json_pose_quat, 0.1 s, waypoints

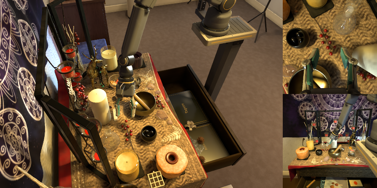R 597 228 86, 19 50 -85, 92 -39 -2, 53. Camera 655 703 784, -17 -62 -77, -96 27 0
{"arm": {"position": [0.597, 0.228, 0.086], "rotation": [0.162, -0.803, -0.529, -0.223], "gripper": 0.053}}

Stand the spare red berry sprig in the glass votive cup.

{"arm": {"position": [0.598, 0.230, 0.081], "rotation": [0.167, -0.800, -0.533, -0.221]}}
